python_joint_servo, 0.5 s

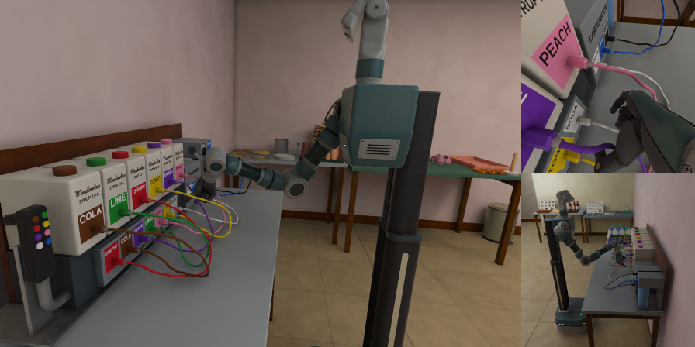R joints 31 4 -26 87 -14 -99 130, 634 -100 920, 56 24 -80, -7 -94 -33, 44, tips 15 5 112, 15 83 114, 7 44 74, -10 40 67, -21 39 59. Torso joints 781. Base. Camera 266 897 1290, 10 -97 -23, -99 -11 3
arm.servo_j([0.535, 0.072, -0.460, 1.517, -0.250, -1.730, 2.263])
arm.gripper.move(0.044)
arm.move_thumb(0.015, 0.005, 0.112)
arm.move_index(0.015, 0.083, 0.114)
arm.move_middle(0.007, 0.044, 0.074)
arm.move_ring(-0.010, 0.040, 0.067)
arm.move_little(-0.021, 0.039, 0.059)
torso.move(0.781)
base.move(0.000, 0.000, 0.000)

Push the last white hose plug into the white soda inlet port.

arm.servo_j([0.384, 0.138, -0.496, 1.940, -0.330, -1.865, 2.280])
arm.gripper.move(0.038)
arm.move_thumb(0.015, 0.010, 0.113)
arm.move_index(0.015, 0.084, 0.114)
arm.move_ring(-0.010, 0.040, 0.066)
